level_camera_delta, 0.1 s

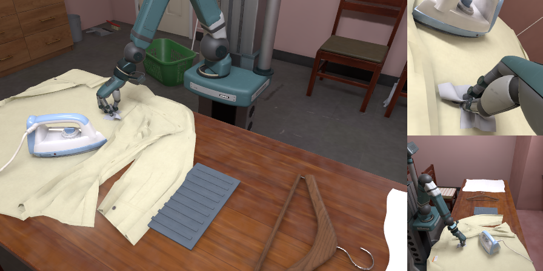R -325 645 1008, -1 100 -1, -89 -1 -46, 0, tips 15 38 125, 23 48 125, 4 50 125. Camera 662, 2 59 80, 100 -3 0

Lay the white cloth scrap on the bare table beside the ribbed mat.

R500497500500500500500t501517494i498491496m500496498
